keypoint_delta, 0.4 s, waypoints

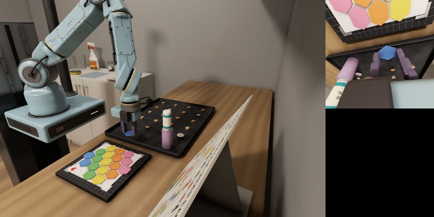R -112 342 600, 1 100 0, -88 1 48, 34. Base. Camera 1184, -1 39 92, 100 2 0

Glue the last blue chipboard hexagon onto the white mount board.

R409501386496500502504500498 B500500500
